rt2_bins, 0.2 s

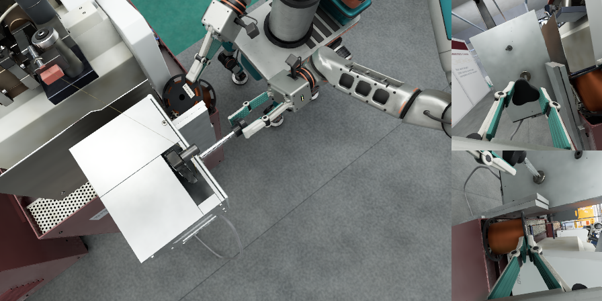R 523 115 889, 85 25 -46, 46 6 88, 4. L 506 299 895, 100 0 1, 0 -84 -55, 54. Camera 670 471 1578, -13 -20 -97, -80 60 -2

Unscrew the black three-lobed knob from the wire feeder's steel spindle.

0 128 128 128 128 128 128 255 128 127 130 42 130 128 176
